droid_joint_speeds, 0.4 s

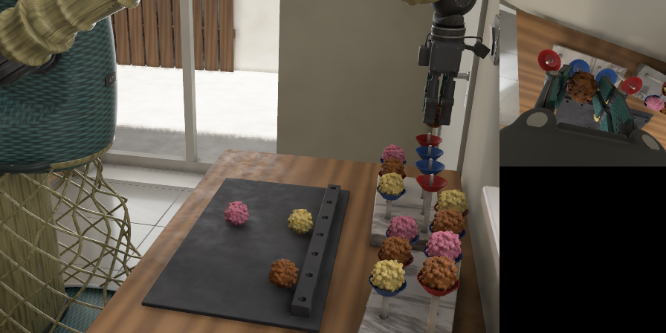R joints 121 11 33 56 -34 -75 22, 974 -151 235, -1 1 -100, -3 -100 -1, 49. Torso joints 603. Base. Camera 842 -1386 627, -18 90 -40, 98 20 0

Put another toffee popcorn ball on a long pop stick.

[-0.09, -0.08, 0.02, -0.17, 0.01, -0.06, -0.02, 0.60, -0.001, 0.000, 0.000, 0.000]
